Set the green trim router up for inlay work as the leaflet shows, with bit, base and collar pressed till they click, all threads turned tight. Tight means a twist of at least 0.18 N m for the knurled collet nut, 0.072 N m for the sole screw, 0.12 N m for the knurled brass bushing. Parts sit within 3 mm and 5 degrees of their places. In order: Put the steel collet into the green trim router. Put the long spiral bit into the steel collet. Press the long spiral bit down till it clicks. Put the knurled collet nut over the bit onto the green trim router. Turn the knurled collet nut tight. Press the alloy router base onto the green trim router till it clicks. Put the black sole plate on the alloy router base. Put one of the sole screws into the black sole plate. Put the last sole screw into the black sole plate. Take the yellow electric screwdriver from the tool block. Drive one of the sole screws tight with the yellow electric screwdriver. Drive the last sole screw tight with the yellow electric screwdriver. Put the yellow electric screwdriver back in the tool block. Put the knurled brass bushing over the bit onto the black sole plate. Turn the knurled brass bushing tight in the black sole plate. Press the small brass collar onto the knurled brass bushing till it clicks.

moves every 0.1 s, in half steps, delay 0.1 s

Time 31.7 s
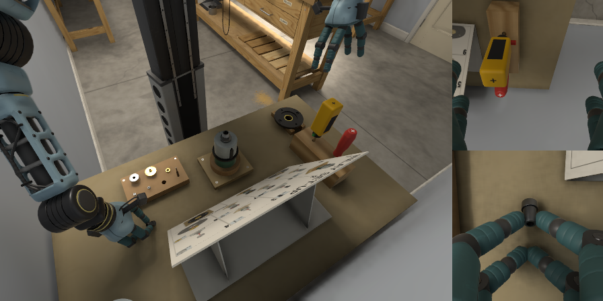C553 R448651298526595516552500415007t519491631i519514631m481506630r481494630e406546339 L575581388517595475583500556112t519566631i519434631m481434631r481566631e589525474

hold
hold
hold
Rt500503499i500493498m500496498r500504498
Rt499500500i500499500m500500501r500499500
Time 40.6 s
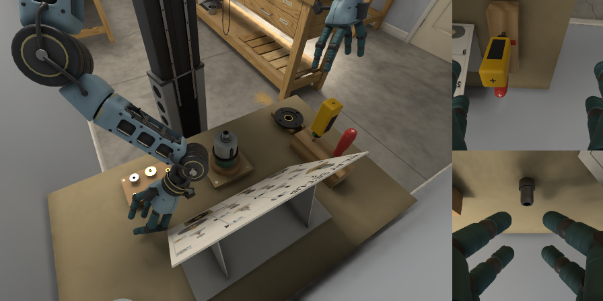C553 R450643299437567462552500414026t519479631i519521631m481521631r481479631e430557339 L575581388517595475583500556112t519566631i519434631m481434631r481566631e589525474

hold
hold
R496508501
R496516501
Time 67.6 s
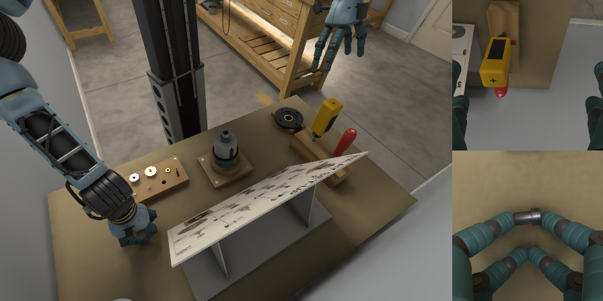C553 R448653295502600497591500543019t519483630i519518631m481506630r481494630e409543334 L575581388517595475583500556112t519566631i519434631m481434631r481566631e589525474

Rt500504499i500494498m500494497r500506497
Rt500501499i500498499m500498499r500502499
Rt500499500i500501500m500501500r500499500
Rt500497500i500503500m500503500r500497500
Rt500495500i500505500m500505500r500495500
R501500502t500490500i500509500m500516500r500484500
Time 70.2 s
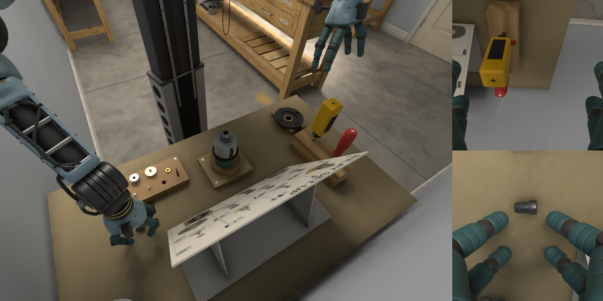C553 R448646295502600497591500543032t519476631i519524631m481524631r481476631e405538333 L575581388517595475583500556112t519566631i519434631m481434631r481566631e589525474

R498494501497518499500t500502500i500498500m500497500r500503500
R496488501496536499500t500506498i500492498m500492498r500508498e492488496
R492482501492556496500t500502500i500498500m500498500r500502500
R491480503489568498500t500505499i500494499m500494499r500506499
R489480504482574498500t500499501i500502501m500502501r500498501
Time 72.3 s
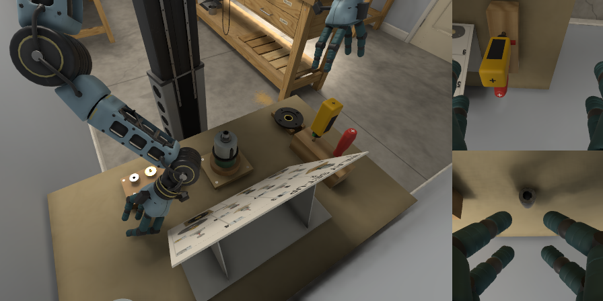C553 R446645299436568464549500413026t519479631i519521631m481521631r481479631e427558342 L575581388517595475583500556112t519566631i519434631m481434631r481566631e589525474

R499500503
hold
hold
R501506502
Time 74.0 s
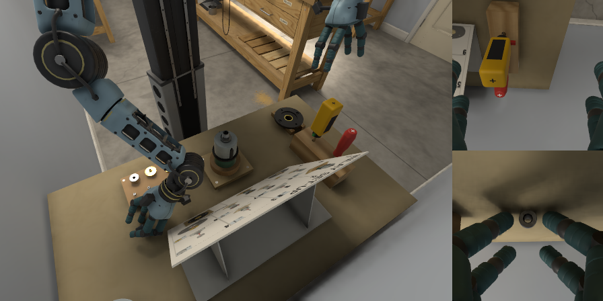C553 R446650299435567463549499413022t518482631i519520631m481518631r481482631e432560344 L575581388517595475583500556112t519566631i519434631m481434631r481566631e589525474

Rt501505500i500495500m500495500r500505500
Rt500505500i500495500m500495500r500505500
Rt500506500i500495500m500495500r500505500
Rt500502500i500499500m500495500r500505500
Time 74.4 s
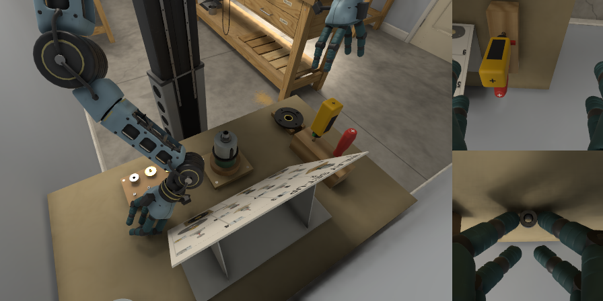C553 R446650299435567463549499413014t518486631i519516631m481513631r481487631e432560344 L575581388517595475583500556112t519566631i519434631m481434631r481566631e589525474

Rt501500499m500495500r500505500
Rm500495500r500505500
Rm500495500r500505500
Rt500505498i500495498m500497498r500503498
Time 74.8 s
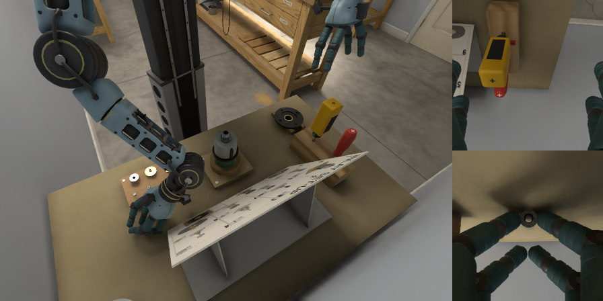C553 R446650299435567463549499413013t518486631i519515631m481508631r481492631e432560344 L575581388517595475583500556112t519566631i519434631m481434631r481566631e589525474

Rt500507498i500492497m500494496r500506496
hold
Rm500495497r500505497
hold
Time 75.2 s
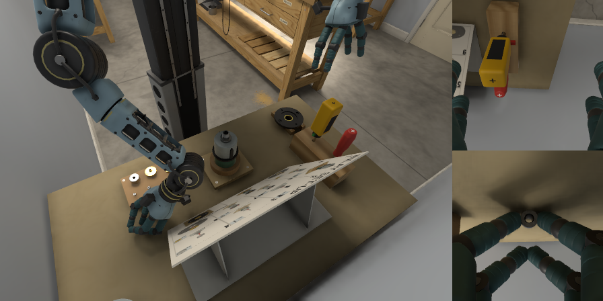C553 R446650299435567463549499413011t518488631i519515631m481506630r481494630e432560344 L575581388517595475583500556112t519566631i519434631m481434631r481566631e589525474

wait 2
R498498501
R498496501
R496494501
R496494501t500503499i500494498m500497499r500503499
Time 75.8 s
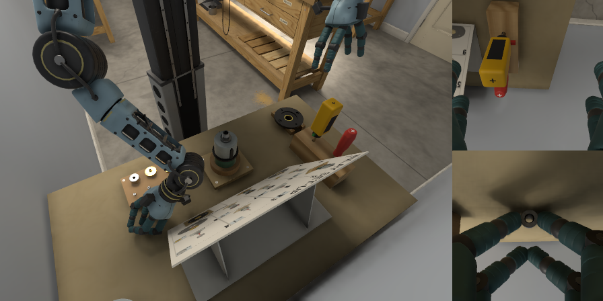C553 R446650299435567463549499413011t518488631i519515631m481506630r481494630e432560344 L575581388517595475583500556112t519566631i519434631m481434631r481566631e589525474

R498494501m500498499r500502499
hold
hold
hold
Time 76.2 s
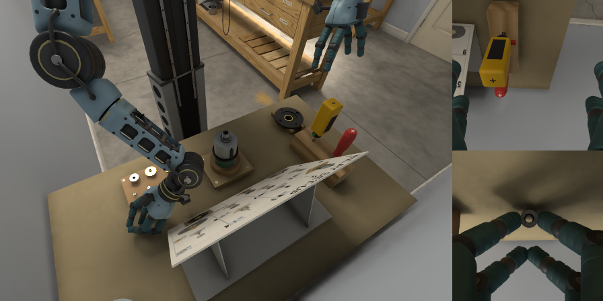C553 R446649298435567463549499413011t518488631i519515631m481507630r481493630e431560343 L575581388517595475583500556112t519566631i519434631m481434631r481566631e589525474

R496484501504500494500
R497470503509498488500
R497454503514498478500e429462474
R499448504516498473500e422454472
R503446508518498468500
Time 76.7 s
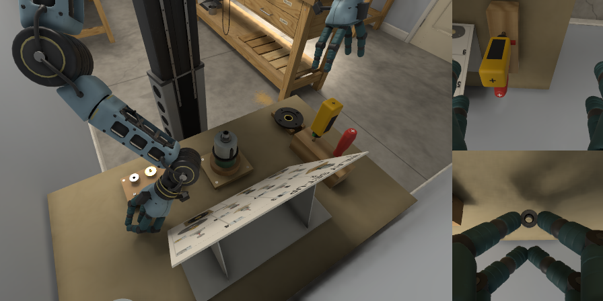C553 R446646299440572466550500413011t518488631i519515631m481507630r481493630e425557341 L575581388517595475583500556112t519566631i519434631m481434631r481566631e589525475

R507452513520498467500
R511456513520498467500t500505499i501492498m500496499r500504499
R514462514520500467500i501492497m500495498r500505498
R516464516520500466500i501491497
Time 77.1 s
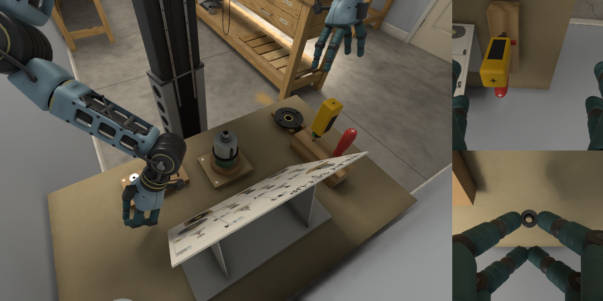C553 R447638300455585473551500414011t518488631i519515631m481507630r481493630e412549338 L575581388517595475583500556112t519566631i519434631m481434631r481566631e589525475

R519466517520500466500t500505498i501491497
R522464520520498466500i501492497
R523462524520498466500i501492497
R529456528522500465500
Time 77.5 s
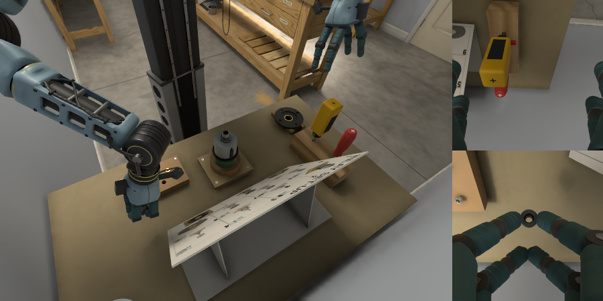C553 R451632303472595483551500414011t518488631i519515631m481506630r481494630e404542336 L575581388517595475583500556112t519566631i519434631m481434631r481566631e589525474

R533452533522500465500
R539448537522500467500
R542446540522500465500
R545444544522500465500
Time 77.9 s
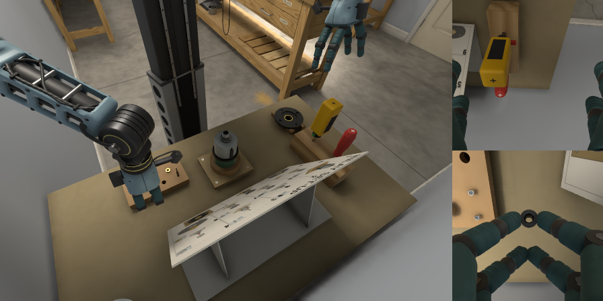C553 R456625308491599495552500414011t518488631i519515631m481506630r481494630e398534335 L575581388517595475583500556112t519566631i519434631m481434631r481566631e589525474

R548444545522500465500
R549444549520500466500
R550444552522500467500
R557448559520500467500
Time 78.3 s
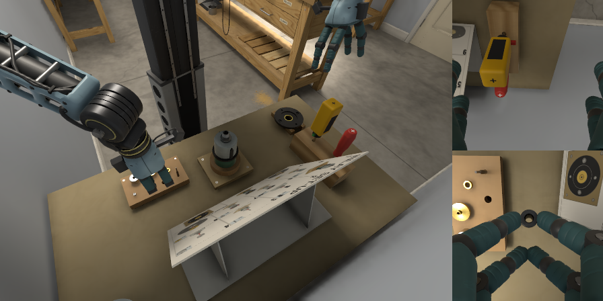C553 R465616316511599506552500415011t518488631i519515631m481506630r481494630e394526334 L575581388517595475583500556112t519566631i519434631m481434631r481566631e589525474

R562452567520500467500
R567462576517500471500
R568472580517502475500i501492497
R567482582512502481500i501492497
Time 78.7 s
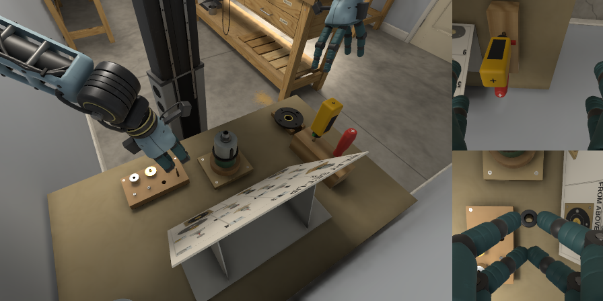C553 R475607326528594517552500415011t518488631i519515631m481506630r481494630e393522334 L575581388517595475583500556112t519566631i519434631m481434631r481566631e589525474

R564488579511500483500i501492497
R554492568508500487500t500504499i501494498m500497499r500503499
R542494553505500490500i501494498
R526496533i501494498
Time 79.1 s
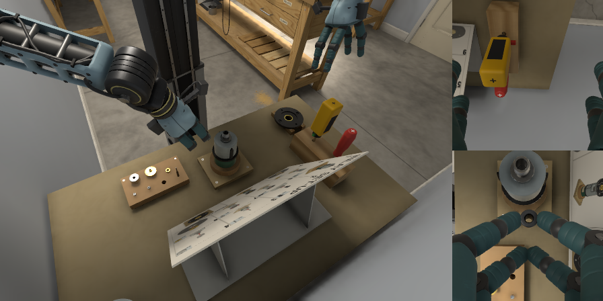C553 R486605339538590523552500414011t518488631i519515631m481506630r481494630e394528335 L575581388517595475583500556112t519566631i519434631m481434631r481566631e589525474

R512496517501500497500i501494498m500497499r500503499
Ri502494498
Ri502494498
Ri502494498
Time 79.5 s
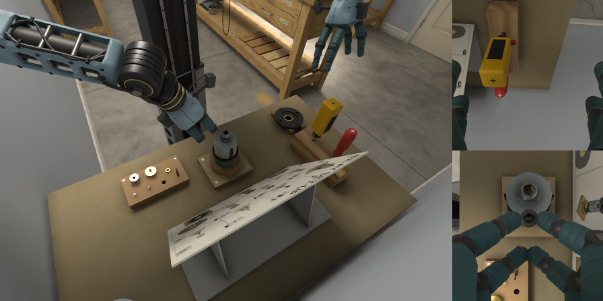C553 R490604343540589524552500414011t518488632i519515631m481507630r481493630e395532336 L575581388517595475583500556112t519566631i519434631m481434631r481566631e589525474

Ri502494498
R512506509i502494498
R533518522i502494498
R546528528i502494498
R543534527i502494498
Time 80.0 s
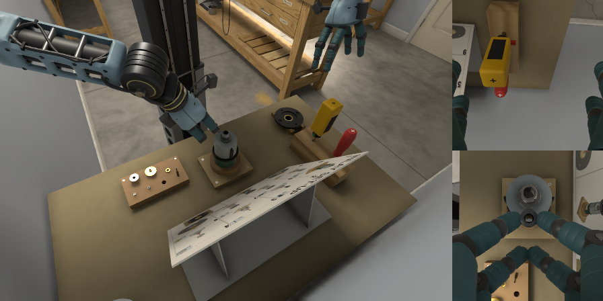C553 R491605344540588524552500414011t518488632i519515631m481507630r481493630e397534337 L575581388517595475583500556112t519566631i519434631m481434631r481566631e589525474

R530528519i502494498
Ri502494498
R504506505i502494498
Ri502494498
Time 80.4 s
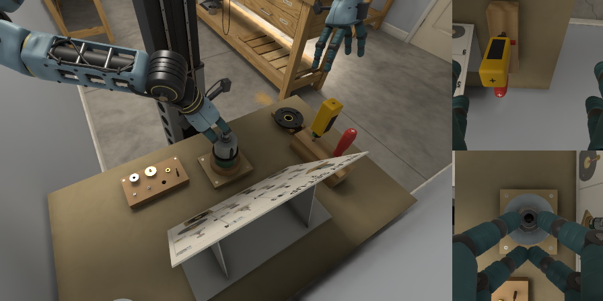C553 R498610348540589524552500414011t518488632i519515631m481507630r481493630e402543339 L575581388517595475583500556112t519566631i519434631m481434631r481566631e589525474

Ri502494498
Ri502494498
Ri502494498
Ri502494498
Ri502494498
R497502503i502494498
R497504503i502494498
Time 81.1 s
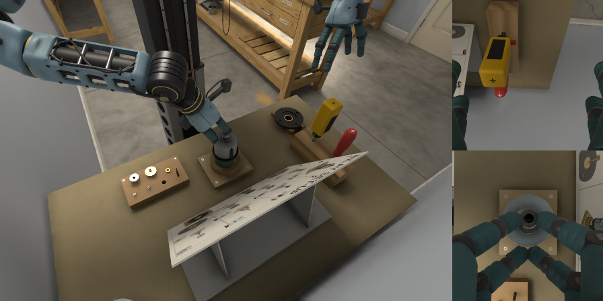C553 R498611348540589524552500414011t518488632i519515631m481507630r481493630e402543339 L575581388517595475583500556112t519566631i519434631m481434631r481566631e589525474

R496504501i502494498
R498504501i502494498
Ri502494498
Ri502495498
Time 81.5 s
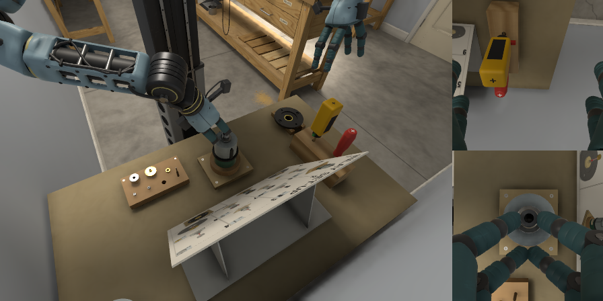C553 R498611348540589524552500414011t518488632i519515631m481507630r481493630e402543339 L575581388517595475583500556112t519566631i519434631m481434631r481566631e589525474

R500502500i502495498
R501502502i502494498
Ri502494499
R499502503t500505498i502493498m500496498r500504498
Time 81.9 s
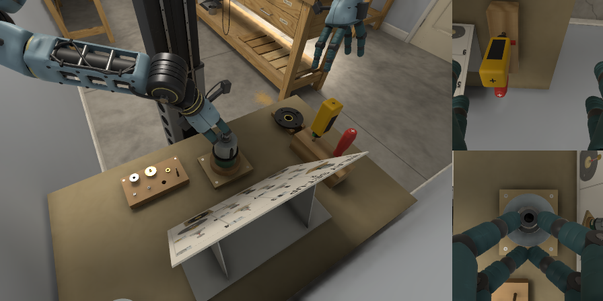C553 R498611348540588524552500414011t518488632i519515631m481507630r481493630e402543340 L575581388517595475583500556112t519566631i519434631m481434631r481566631e589525474

Ri502493498
R496504501t500506498i502492497m500495498r500505498
Ri503492497
R496504499i503492497
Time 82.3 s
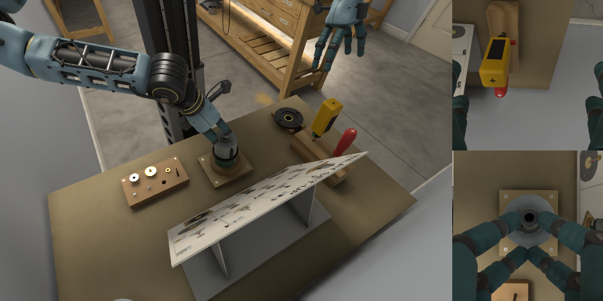C553 R498612348540588524552500414011t519488631i519515631m481506630r481494630e402544340 L575581388517595475583500556112t519566631i519434631m481434631r481566631e589525474

R497504499500500500500i503492497
R498504501i503492498
Ri503492498
Ri503492498
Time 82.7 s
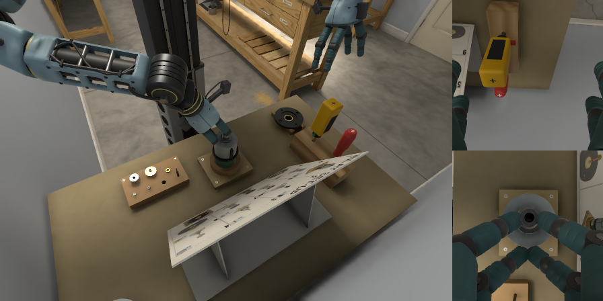C553 R498612348540588524552500414011t519488631i519515631m481506630r481494630e402543340 L575581388517595475583500556112t519566631i519434631m481434631r481566631e589525474

Ri503492497
Ri503492497
Ri503492497
Ri503492497
Ri503492498
Ri503492498
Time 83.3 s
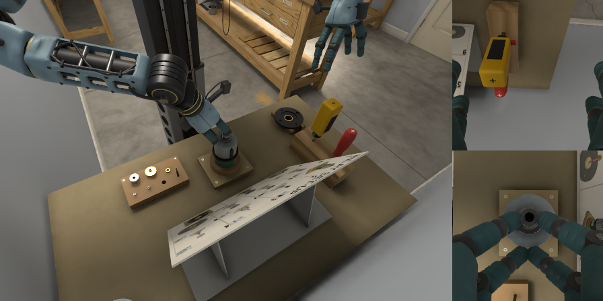C553 R498612348540588524552500414011t519488631i519515631m481506630r481494630e402544340 L575581388517595475583500556112t519566631i519434631m481434631r481566631e589525474

R498500501i503492498
R498498501i503492497
R498496501t499505498i503492497
Ri503492497
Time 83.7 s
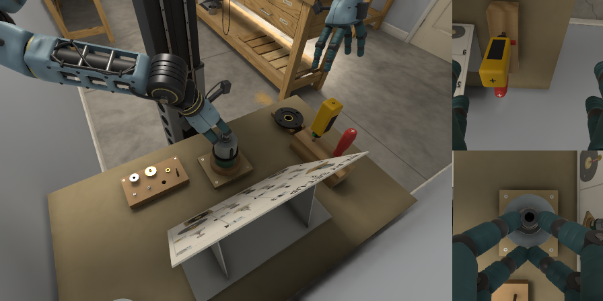C553 R498612348540588524552500414011t519488631i519515631m481506630r481494630e402543340 L575581388517595475583500556112t519566631i519434631m481434631r481566631e589525474

R498498501t500504498i503493497m500496498r500504498
Rt500503499i503494498m500497499r500502499
Ri503494498
Ri503494498
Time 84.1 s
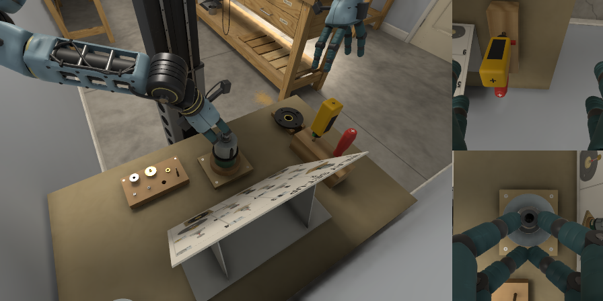C553 R498611348540588524552500414011t518488631i519515631m481506630r481493630e402543340 L575581388517595475583500556112t519566631i519434631m481434631r481566631e589525474

Ri503494499r500503499
Ri503494499
Ri503494498
R498498501i503494498
